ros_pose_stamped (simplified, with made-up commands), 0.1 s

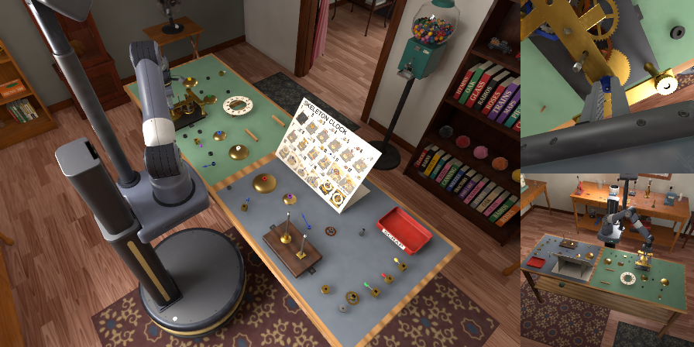R 295 512 109, 1 -1 -100, -25 -97 0, 13. Base. Camera -109 -792 1099, 38 52 -77, 80 -60 -1
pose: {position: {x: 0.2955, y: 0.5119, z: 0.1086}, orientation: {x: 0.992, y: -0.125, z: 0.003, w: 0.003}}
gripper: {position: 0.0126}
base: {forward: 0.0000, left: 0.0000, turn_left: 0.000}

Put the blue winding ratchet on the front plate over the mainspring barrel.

pose: {position: {x: 0.2951, y: 0.5120, z: 0.1075}, orientation: {x: 0.992, y: -0.125, z: 0.003, w: 0.003}}
gripper: {position: 0.0077}
